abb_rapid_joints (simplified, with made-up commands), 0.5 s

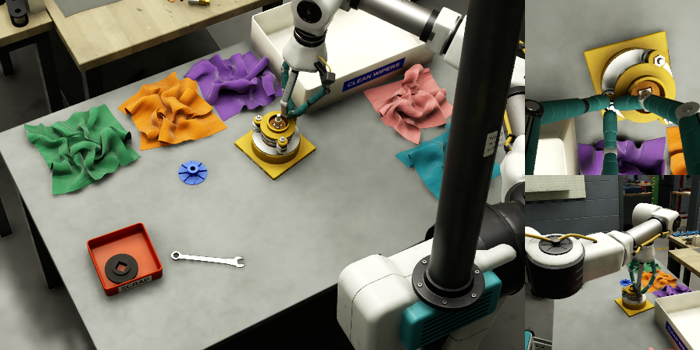R joints 83 37 -69 77 -102 93 155, 654 -145 89, -3 9 -100, 47 88 7, 6, tips 0 -10 199, 6 5 198, -10 3 199. Torso joints 195. Base. Camera -283 482 1468, 49 -30 -82, -45 -89 6
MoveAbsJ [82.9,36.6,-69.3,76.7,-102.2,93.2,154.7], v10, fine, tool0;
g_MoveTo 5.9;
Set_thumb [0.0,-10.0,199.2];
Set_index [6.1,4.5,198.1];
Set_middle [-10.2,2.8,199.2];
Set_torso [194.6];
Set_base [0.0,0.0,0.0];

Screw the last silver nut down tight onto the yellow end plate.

MoveAbsJ [83.3,36.9,-69.2,77.0,-101.9,93.4,168.8], v10, fine, tool0;
g_MoveTo 8.3;
Set_thumb [0.0,-10.9,199.2];
Set_index [6.4,6.4,198.4];
Set_middle [-11.9,3.6,199.2];
Set_base [0.0,0.1,0.0];
